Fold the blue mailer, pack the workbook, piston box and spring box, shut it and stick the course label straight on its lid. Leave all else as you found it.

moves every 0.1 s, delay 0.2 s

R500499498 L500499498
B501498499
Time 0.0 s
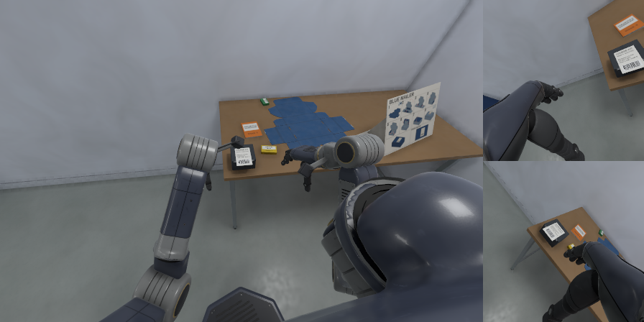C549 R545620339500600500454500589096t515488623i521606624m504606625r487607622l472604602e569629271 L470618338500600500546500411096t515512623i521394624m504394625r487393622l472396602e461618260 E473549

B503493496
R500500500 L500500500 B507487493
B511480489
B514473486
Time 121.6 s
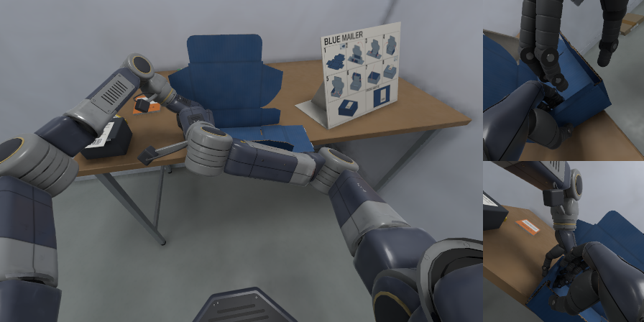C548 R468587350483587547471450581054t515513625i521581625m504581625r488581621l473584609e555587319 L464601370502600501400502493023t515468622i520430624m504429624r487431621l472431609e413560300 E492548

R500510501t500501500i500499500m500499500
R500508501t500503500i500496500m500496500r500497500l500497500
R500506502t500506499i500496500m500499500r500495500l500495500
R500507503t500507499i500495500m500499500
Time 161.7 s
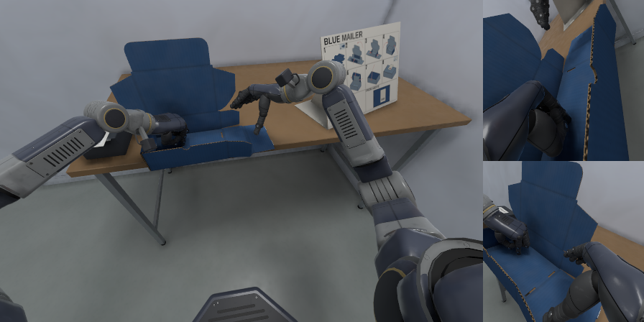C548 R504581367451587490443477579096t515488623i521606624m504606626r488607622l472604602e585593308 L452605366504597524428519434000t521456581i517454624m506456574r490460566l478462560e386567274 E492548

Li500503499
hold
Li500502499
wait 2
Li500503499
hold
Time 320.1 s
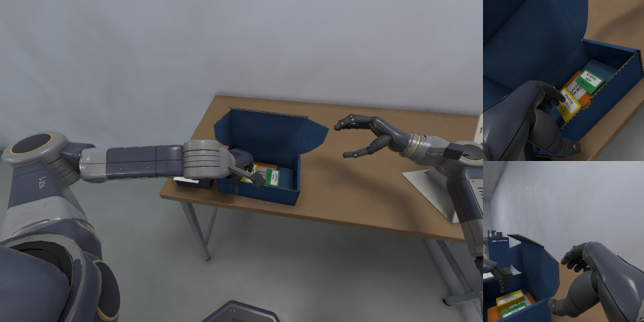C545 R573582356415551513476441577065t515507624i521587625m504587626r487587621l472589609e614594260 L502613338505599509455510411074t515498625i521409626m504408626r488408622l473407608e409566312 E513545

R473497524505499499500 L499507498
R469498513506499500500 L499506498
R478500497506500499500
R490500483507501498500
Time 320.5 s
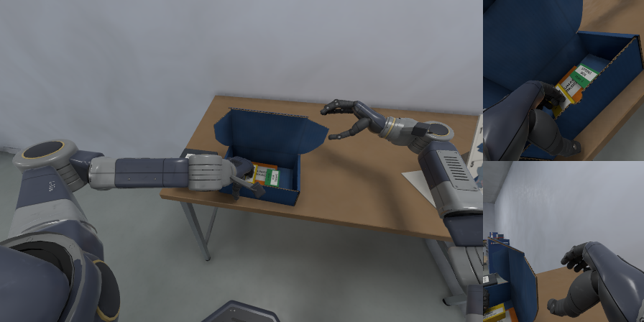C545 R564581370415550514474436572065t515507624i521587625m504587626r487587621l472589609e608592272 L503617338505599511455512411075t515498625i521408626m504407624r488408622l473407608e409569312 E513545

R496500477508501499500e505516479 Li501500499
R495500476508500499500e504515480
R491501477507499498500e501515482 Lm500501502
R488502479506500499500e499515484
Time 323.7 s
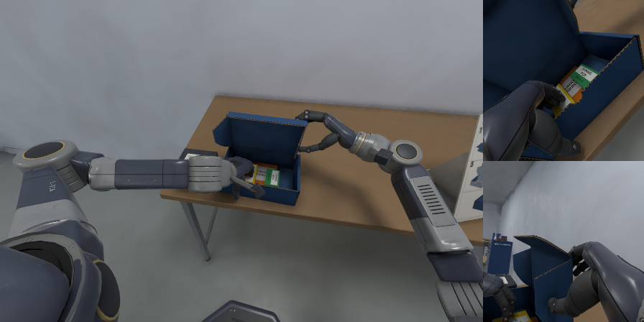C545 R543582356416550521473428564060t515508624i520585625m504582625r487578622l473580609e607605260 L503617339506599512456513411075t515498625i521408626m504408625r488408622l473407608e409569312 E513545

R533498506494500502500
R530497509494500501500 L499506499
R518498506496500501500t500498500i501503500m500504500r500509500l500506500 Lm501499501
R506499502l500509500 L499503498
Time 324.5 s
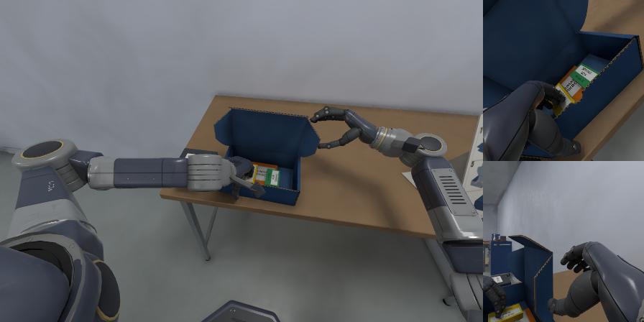C545 R557581359414550515475435571064t515507624i521586625m504586625r487587622l472589609e610599261 L502613338505599510456511411075t515498625i521408626m505407626r488408622l473407608e408565311 E513545

L482470495501506494500t500497500m499503499r500504500
L469480496502511489500i500503500m499504499l500504501
L460487496503513486500t500498500i500503500m500504500r500503500
L458489497504514485500t500497500l500501500
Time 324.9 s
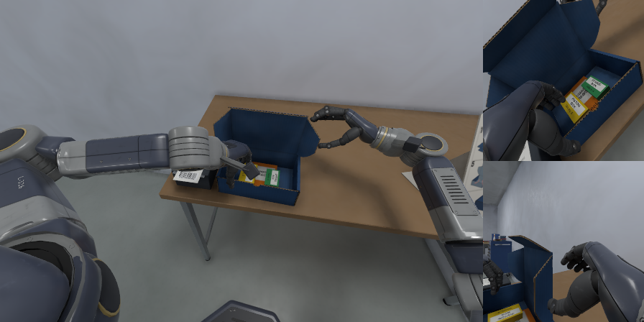C545 R557581358414550515475434571064t515507624i521586625m504586625r487587622l472589609e611599261 L496598336511599510451515414071t515496625i521411626m504409626r488411622l473409609e395563299 E513545

L458490498504514484500t500494500i500502500
L459489500504514484500t500499500m500501500
L461489502504514485500t500496500i500503500m500502500
L465491506504514485500t500501500i501500500m500501500
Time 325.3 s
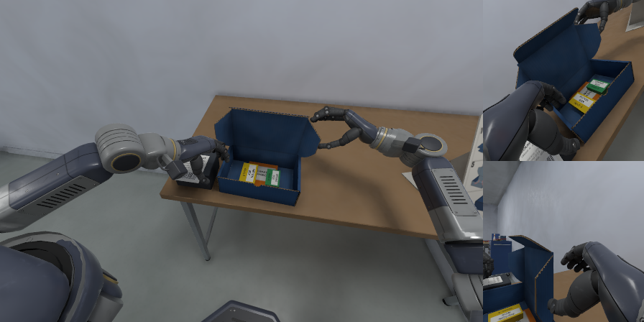C545 R557581359415550515475434571064t515507624i521586625m504586625r487587622l473589609e611599261 L477592335540591511439535429063t515491625i521414626m504413626r488413622l473411609e383580266 E513545

L473492513500513485500i500499500
L481493519495510486500m500499500
R500500499 L489494525493508486500e508506527
L493494530492508486500
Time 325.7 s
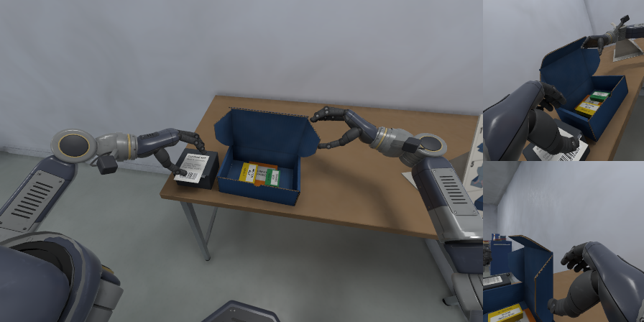C545 R557581359415550515475435571064t515507624i521586625m504586625r487587622l473589609e611599261 L466588339559581505437549440063t515492625i521414626m504414626r488413622l473411609e388595262 E513545

L495493532492507487500
L496493533492506487500
L495493533492506487500e514495538
L496494531493506488500e514492536
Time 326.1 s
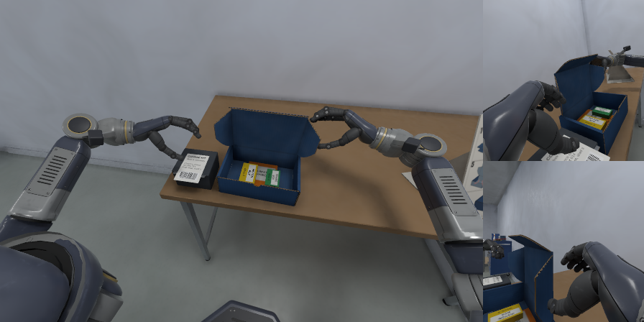C545 R557581358415550515475435571064t515507624i521586625m504586625r487587622l473589609e611599261 L463584354576564486442556441064t515492625i521414626m504413626r488413622l473411609e393595278 E513545

L498496518496504492500
L500499505
hold
hold
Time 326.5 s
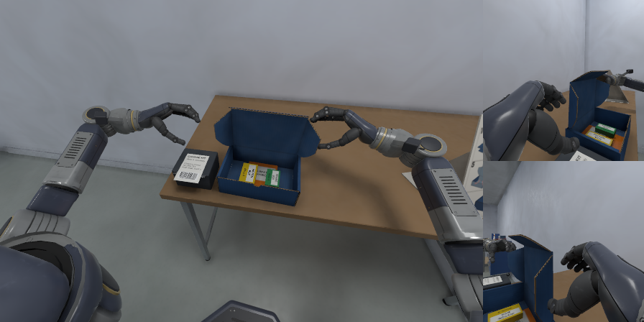C545 R557581358415550515475435571064t515507624i521586625m504586625r487587622l473589609e611599260 L462582363582552477446559440064t515492625i521413626m504413626r488413622l473411609e397593287 E513545

hold
hold
R501500499
R501500499
hold
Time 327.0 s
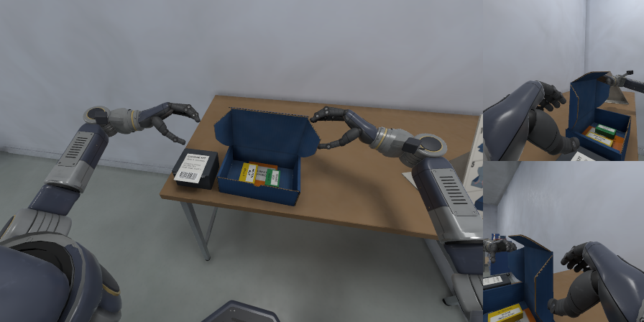C545 R557581358415550515475435571064t515507624i521586625m504586625r487587622l472589609e611599261 L462582363582553477446559440064t515492625i521413626m504413626r488413622l473411609e397593287 E513545

hold
R499500500 L514499506501501499500
R498499500499500500500 L529498514502501498500
R499500500 L535498517502501498500
R499500500 L534498516502501498500e516497522
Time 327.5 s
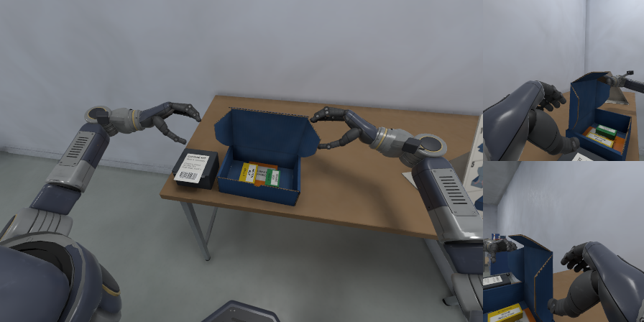C545 R557581359415550515475435572064t515507624i521586625m504586625r487587622l473589609e611599261 L468582366583552477446561441064t515492625i521413626m504413626r488413622l473411609e400594292 E513545

R497499499 L533498515502501498500e517496522
R495499499 L533498513502501498500e518497521
R489499498499500500500 L529498504502501499500
R483499496500500500500 L523499494
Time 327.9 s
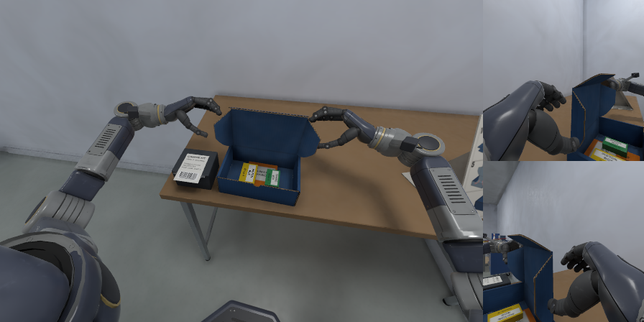C545 R556581359415550515475435572064t515507624i521586625m504586625r487587622l473589609e611599261 L481582373583550477446563444064t515492625i521413626m504413626r488413622l473411609e407593301 E513545

R479500495502500500500 L520500487503500499500
R477501494504500499500 L519500485505500499500
R480502492508500498500 L515502485508499498500
R485504489512500497500e493514493 L509504484511499497500t501501500e501515489
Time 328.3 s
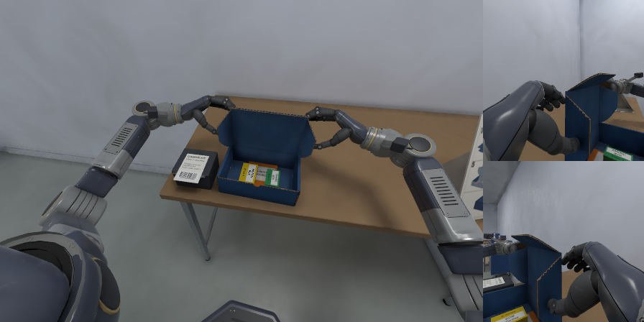C545 R547582358415550516474434570065t515507624i521586625m504586625r487587622l473589609e609602261 L493581370584550478447567448065t515493625i521413626m504413626r488413622l473411609e409596300 E513545

R491506485515500497500e492517488 L503506482515500496500t501496500i500502500m500502500e501517486
R494508483517500497500 L499508482517500496500t501491500i500504500m500503500
R495509483518500496500 L497509483518500496500t500494500i500503500m500502500r500505500l500505500
R495510484519500495500 L497510483518501496500t500494500i500504500m500503500r500507500l500507500
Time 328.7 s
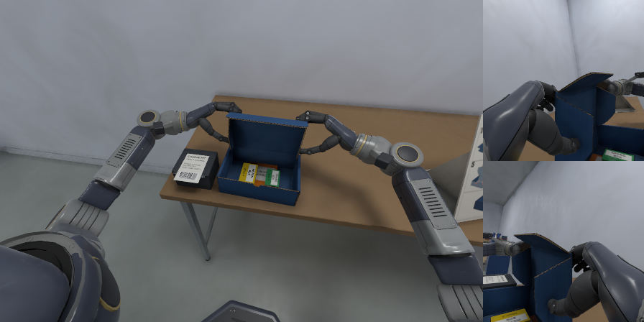C545 R543584352417549527471421554065t515507624i521587625m504586625r487587622l473589609e605609256 L494584363586549490451579463062t515491625i521414626m504415626r488413622l473411609e409604294 E513545

R496511484519499496500i501499500 L497511484518501496500i500505500r500507500l500506500
R496513485518499496500t501501501 L497512485519500496500t500498500i501504500
R497513486518500496500e485516488 L498512486519500496500t500499500l500501500e509517486
R497512487516499496500e488512490 L498512487516501497500t500500499i501503500e507512489
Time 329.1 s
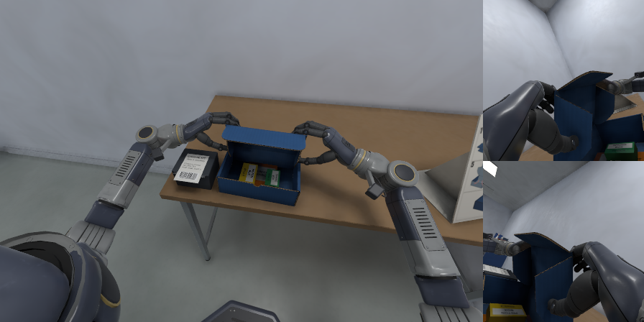C545 R541589346420545541465411530065t515507624i521587625m504586625r487587622l473589609e597619250 L493589357589545504456589487058t515489625i520414626m504417626r488420622l473418609e414614286 E513545

R498509490506496495500i500498500e499501498 L498508490507504501500i500502500e500501498
R500504493494494495500 L497504494497507507500t501500500m500499500
R501501495487493495500 L497501496491508511500
R501500496485492494500 L498500496489508512500i500501500
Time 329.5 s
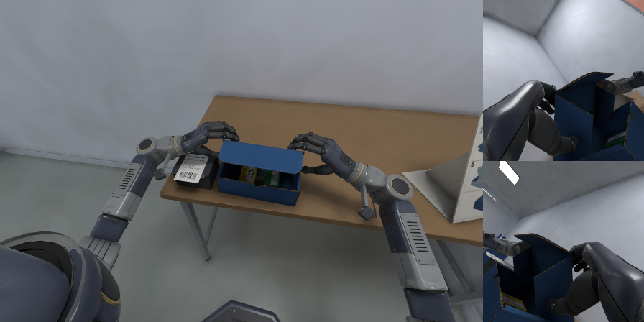C545 R540592342422545543459411518065t515507625i521587625m504586625r487587622l473589609e597620248 L492592353589544506456590501060t514491624i521415626m504418626r488421622l473419609e414614285 E513545

R501500496484491494500 L499500496488508512500t501500500
R501500496485492494500t501500499 L499500497489508512500
R501500496488494492500 L498500497492506512500
R500500495492496490500i500499501e515478509 L497500496497504513500t500503500i500499500m500497500r500492500l500494501
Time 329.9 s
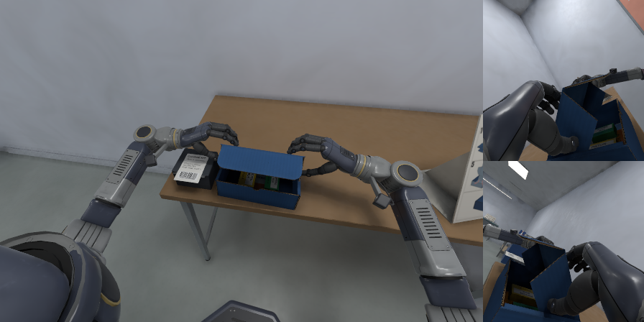C545 R541593340422559521448421532064t515507625i521586625m504586625r487587622l473589609e605611254 L491593351579559486440579493060t515490624i521415625m504417626r488421622l473419609e409605292 E513545

R500500494499499487500t499500500e514481504 L498500494505501513500l500492500
R500500494505501484500e513485500 L498500494512499512500
R500501494508502483500e512486499 L497500494514498512500e487488497
R500501494508502484500 L498500495514498511500i501500500e488487497
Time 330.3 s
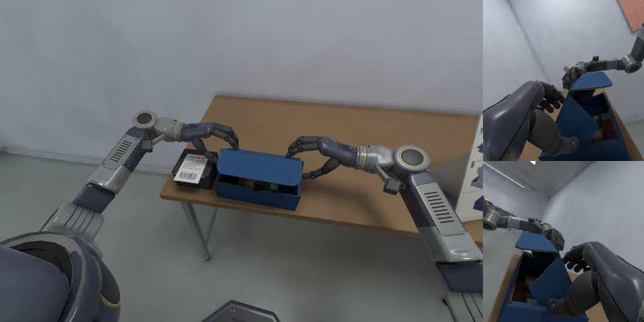C545 R542594338434574513434434536065t515507624i521587626m504586625r487587622l473589609e611603255 L489594350566574484425566496064t515493624i521413625m504414626r488414622l473412610e405599294 E513545

R500500496505501490500i500498500 L499500497509499506500l499497499
Li501501500l499497499
hold
Ri500497499
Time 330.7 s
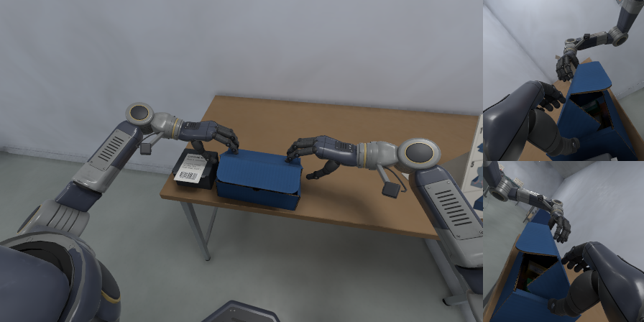C545 R542595337448583522423444532065t515507624i521588626m504586625r487587622l473589609e614599255 L488595349556583498417556504065t515493624i521412625m504414626r488413622l473414610e402595293 E513545

R500498500 L500498500500499501500i500502500l500497499
R503491507499502498500 L501489509500497503500
R506482515498505496500i500498500 L502480518500495505500
R507479519498505495500 L503476521500494506500i499500500
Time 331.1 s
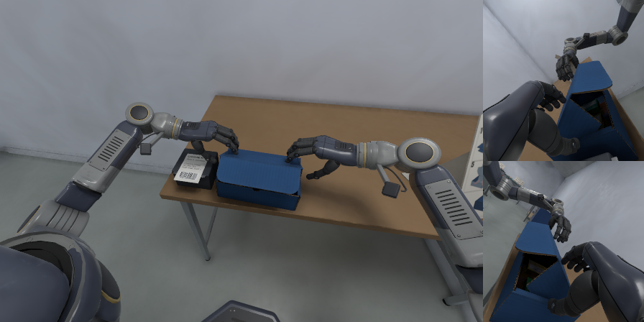C545 R542594337449583521423445532064t515507624i521586625m504586625r487587622l473589609e615597256 L488594350555583498417555503065t515493624i522413625m504414626r488413622l474415610e402593295 E513545

R507479519498505495500 L504476520500493506500
R507481523499502494500i500501500 L509477514499490507500e499471513
R507484529500498493500 L514479508498485507500e495468508
R506489536502493492500i500502500 L518481502498482508500
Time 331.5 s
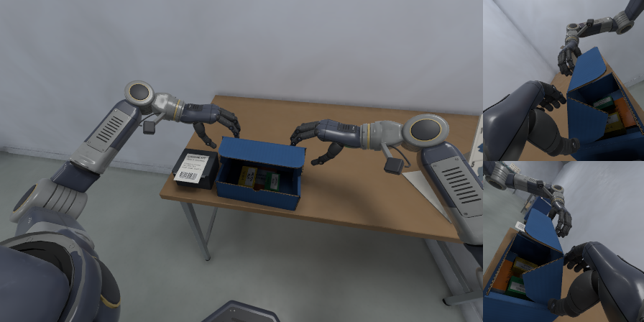C545 R546585348458588522421453539063t515507624i521585625m504586625r487587622l473589609e616585265 L490583360546589503412546491064t515493624i521414625m504414626r488413622l474414610e402581302 E513545

R504496541503489491500e476469541 L520482499498480508500
R498508539504489491500e472476537 L522483498498480508500
R493517533505491492500e471486531 L520485498498481508500
R495513519503495495500 L512490498499488504500e506479506
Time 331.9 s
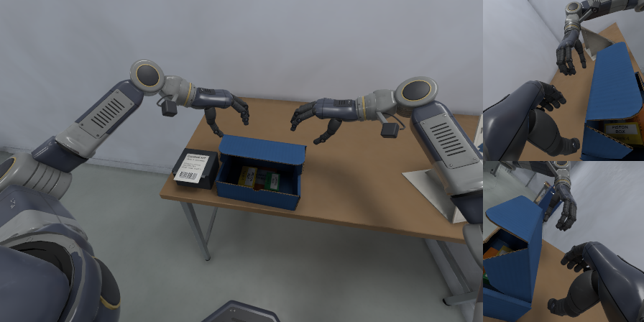C545 R548583363466592519412461528064t515507624i521586625m504586625r487587622l473589609e606573282 L497577361533594510412535467064t515493624i521414625m504414626r488413622l474414610e400563305 E513545

R499504505 L505496498e506507506
R500501500 L501499498499499500500t500502500i500497500m500497500r500498500l499495498e506517507
R494512508502498498500 L506496496498493503500t500510500i500489500m500489500r500489500l498488496e509498508
R488525519504494496500 L515493494496485506500t500514500i500488501m500486500r500487499l499489496e514471510
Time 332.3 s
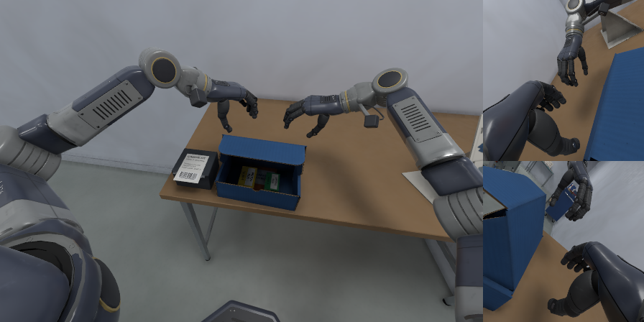C545 R546587370470593520408466521064t515507624i521586625m504586625r487587622l473589609e602572286 L501573361527596513416530454064t515493624i521414625m504414626r488413622l474414610e403560307 E513545

R490521515503495496500 L519494492494482508500r500489499e520461512
L518498490491482508500i500495500l500493497e526472515
R501500499 L517499487490482507500r500498500e529481516
R501499498501500500500 L516501485489482507500e532488517
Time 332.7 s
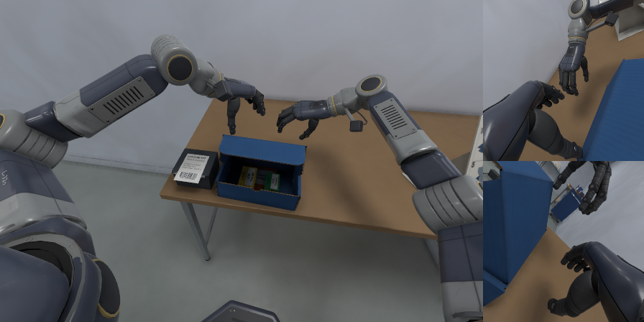C546 R543595376473594522406470514064t515507624i521586625m504586625r487587622l473589609e595571291 L507572358515598510426517435091t515507624i521401626m504400626r488400621l473403606e411547312 E513545

L515503485489482508500e534489516
L515504486489483508500e535483512
L516504486489483507500
L516503486489482507500
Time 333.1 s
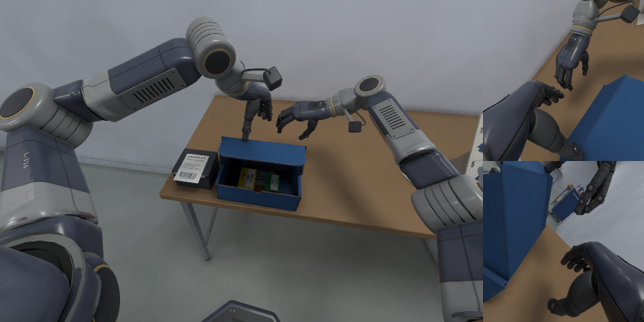C545 R543595376473594522406470514064t515507624i521586625m504586625r487587622l473589609e595571291 L514573351501600493449494414093t515508624i521399626m504400626r487399621l472399604e425540318 E513545

L515503486489482507500
L514503486490483507500
L509502490494489505500
R499499499 L503500495498496502500
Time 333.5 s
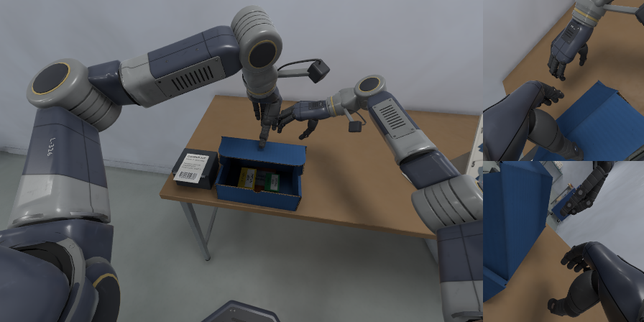C545 R543595376473594522406470514064t515507624i521586625m504586625r487587622l473589609e595571291 L521575345495597476476475406093t515508624i521399626m504400626r487399621l472399604e440535321 E513545

hold
hold
L500500500
hold
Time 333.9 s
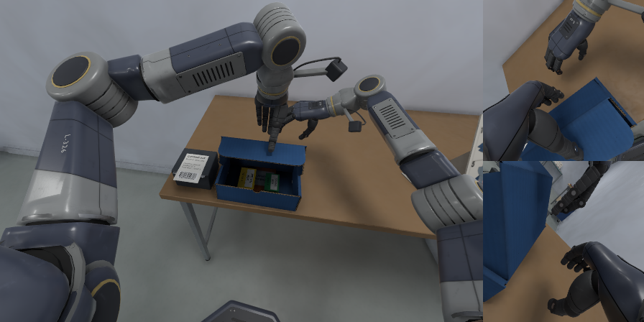C545 R543595376473594522406470514064t515507624i521586625m504586625r487587622l473589609e595571291 L522575344494596474480473406093t515508624i521399626m504400626r487399621l472399604e442534321 E513545

hold
R500499498
hold
hold
R490509495500499500500 L500500496493499501500t500497500m500502500r500503500
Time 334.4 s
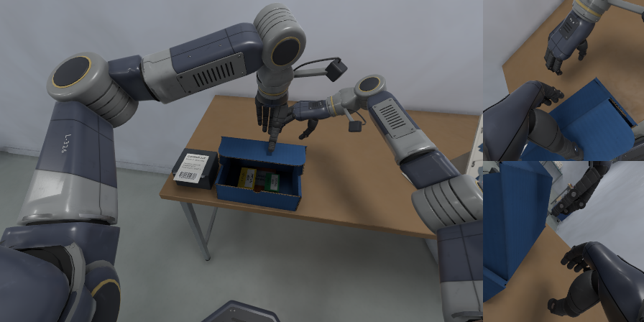C545 R543595376473594522406470514064t515507624i521586625m504586625r487587622l473589609e595571291 L522575344494596474479473406093t515508624i521399626m504400626r487399621l472399604e442534321 E513545

R481520491 L500502495488497502500t500491500i500508500m500508500r500510500l500507503
R479524490500499500500 L499503495490497502500t500490500i500509500m500510500r500506500
R480523491500498500500 L499504494495498502500i500509499m500507500r500506500l500507503
R480523490500498500500 L499504494500499500500t500496500i500502499m500505500r500505500l500505502e499499500
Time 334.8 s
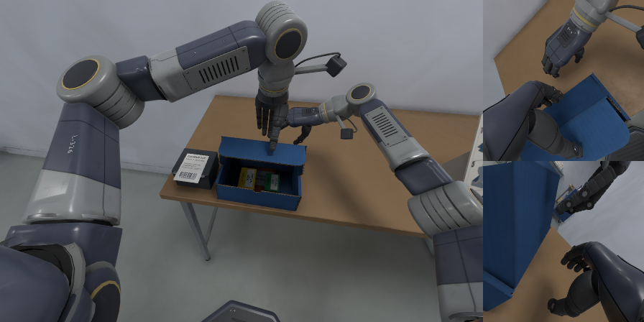C546 R535603373473594522405470512064t515507624i521586625m504586625r487587622l473589609e595577290 L522576342493592461483460410076t515498625i521407626m504408626r488406621l472405607e445536322 E513545

R481522488500498500500 L498504495t500495500i500503500m500505500r500506500l500506502
R487516488 L498504495502500500500i500505500m500505500r500505500
R494510489 L499506495504500500500i500503500m500501500r500505500l500504501
R498505492 L499507493510500498500t500486500i500508500m500503500r500503500
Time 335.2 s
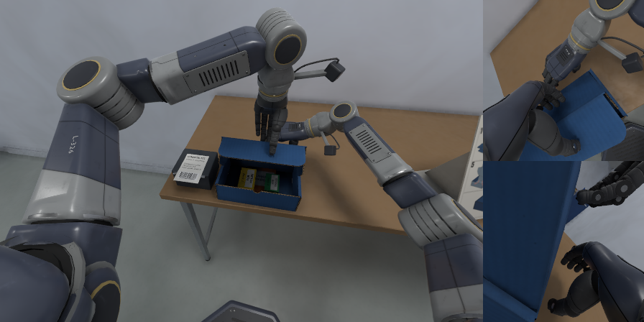C545 R529612369472594521405470510064t515507624i521586625m504586625r487587622l473589609e594584288 L521578340493593463484462409066t515494624i521412626m504413626r488412621l472411609e444536322 E513545

L498509491515500497500t501480499i500510500m500505499r500503500l500502500
L497510490517500497500t501483499i500508500r500504500l500503500
L497512490518500497500t501491499i500507499m500506499r500504500l500504500
L498512491518500497500t500498499m500505500r500509500l500509500
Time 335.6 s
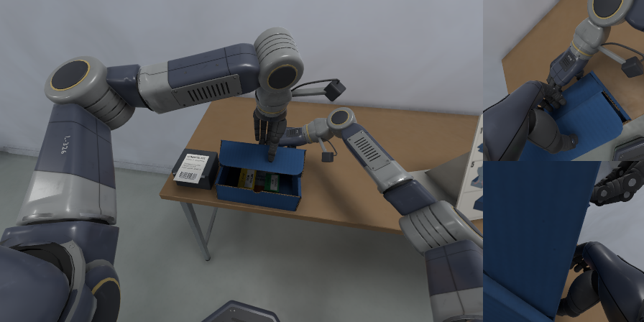C545 R529613367472594521405470510064t515507624i521586625m504586625r487587622l473589609e595586287 L521582338497598481483481403050t515483625i521418626m504417625r488416621l472414609e439535321 E513545

L498512491517500497500i500503500m500503501r500506500l500505500e498502500
L498512490517500497500t500499500i500499500m500499500r500499500l500499500e501508503
L498512491517500497500t500497501i500498501r500496500e505513505
Re501496501 L499512493518500497500r500498500l500498500
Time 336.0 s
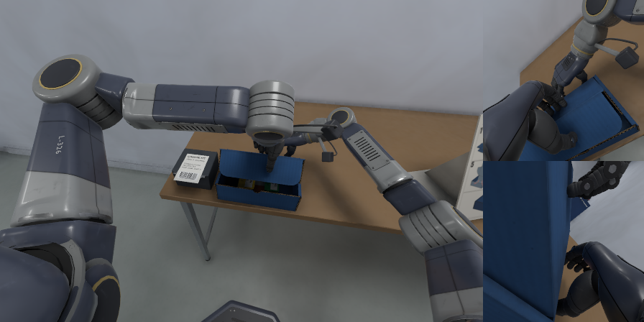C545 R529613368472594521405470510064t515507624i521586625m504586625r487587622l473589609e595585287 L520587334502599512482512402048t515483624i521421625m504420625r488421621l472419609e438536321 E513545

L499511495518499496500t500501500i500503500m500504500r500503500l500503500
L499510497518499497500t500495499m500501500r500505500l500505500
L499510498518500497500t500492498i500504499m500501500
L500511498518500497500t500491499
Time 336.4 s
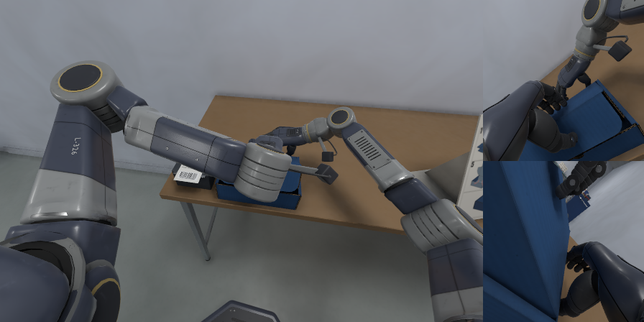C545 R529613368472594521405470510064t515507624i520586625m504586625r487587622l473589609e595585287 L520591333506594535484535408048t515485624i521422625m504421625r488423621l472421609e443537323 E513545

Ri501500501 L499512497518499497500
R500499499 L499515495517499497500t500496500e531511504
L499517494515500497500e530513503
L499512496509500499500
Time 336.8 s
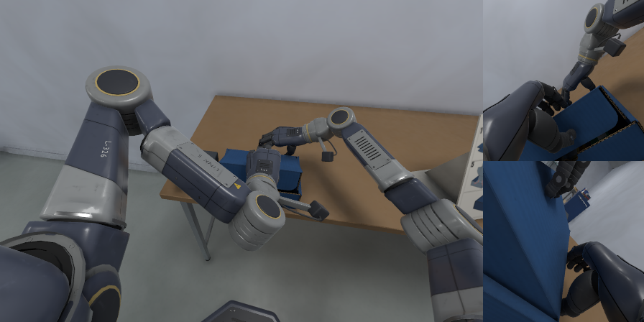C545 R529613368472594521405470510065t515507624i520588626m504586625r487587622l473589609e595584287 L520597332511579560486561422041t515478623i521424625m504421625r488424621l472423609e454541325 E513545

Ri502499500
Lt501496500i500503500m500503500r500503500l500503500
Ri502498500
Lt501498500m500502500r500502500l500501500
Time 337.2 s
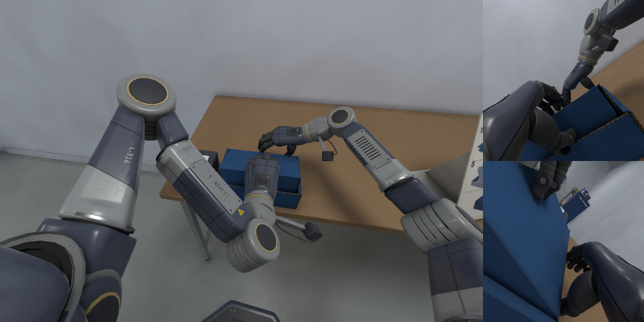C545 R529613368472594521405470510065t515507624i521587626m504586625r487587622l473589609e595584287 L520598331512576563486565425041t515478624i521424625m504421625r488425621l472423609e459543325 E513545

L500500500498499501500t500499500i500501500m500499500r500499500l500499500
L500500499495499501500t500500499i500499500m500498500l500498500
L499500498494500501500t500501500i500498500m500496500r500497500l500497500
Ri501499499 L499499497493500501500t500499500i500500499m500499500r500499500l500499500
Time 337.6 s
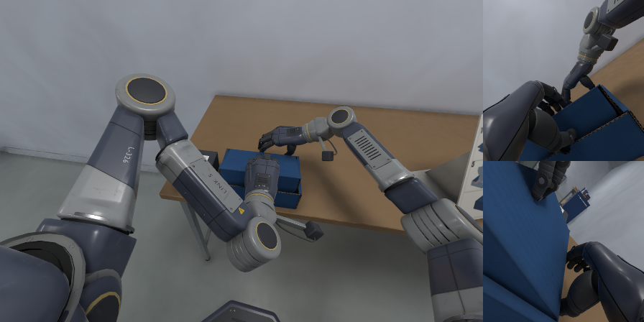C545 R529613368472594521405470511064t515507624i521587626m504586625r487587622l473589609e595584287 L520598331511580559486560422042t515480623i521423625m504422625r488425622l472424609e458543325 E513545

L499499497493500502500t500500501i500499500m500498500r500499500l500498500
L499499496494500502500t500503500i500497500m500496500r500496500l500495500
L499500496494500501500t500511500i500492500m500492500r500492500l500491500
L499500496493500501500t500507500i500496500m500497500l500495500e492497499
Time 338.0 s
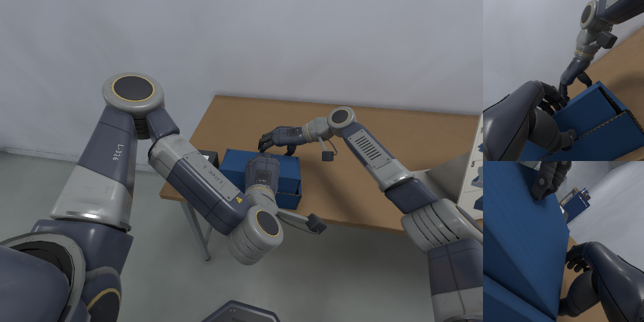C545 R529613367472594521405470510064t515507624i522586625m504586625r487587622l473589609e595584287 L519598329509585551485552416048t515481624i521419625m504418625r488421622l472419610e454543325 E513545

Ri500500501 L499499496493500501500t500511500i500491500m500493500r500492500l501495500
L499499496494500501500t500505500i500495500m500498500r500497500l500497500
Ri499500501 L499499496494500501500t500508500i500491500m500494500r500494500l501495499
L500500497493500501500t500504500i500498500m500497500r500497500l500497499
